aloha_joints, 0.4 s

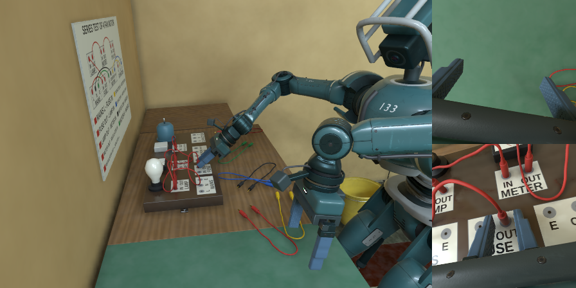R joints 94 54 -111 103 37 -47 76, 610 -274 57, 76 -1 -64, 0 -100 1, 28. L joints -25 121 27 108 -69 71 -149, 443 358 175, 19 0 -98, 0 -100 0, 110. Torso joints 321. Base. Camera 641 859 595, -8 -92 -38, -99 10 -5
[-0.434, 2.118, 0.464, 1.882, -1.200, 1.233, -2.607, 1.00, 1.644, 0.951, -1.941, 1.791, 0.650, -0.823, 1.325, 0.25, 0.321, 0.000, 0.000, 0.000]

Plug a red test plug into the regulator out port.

[-0.432, 2.116, 0.463, 1.886, -1.202, 1.234, -2.606, 1.00, 1.669, 0.989, -1.935, 1.856, 0.660, -0.857, 1.317, 0.25, 0.321, 0.000, 0.000, 0.000]
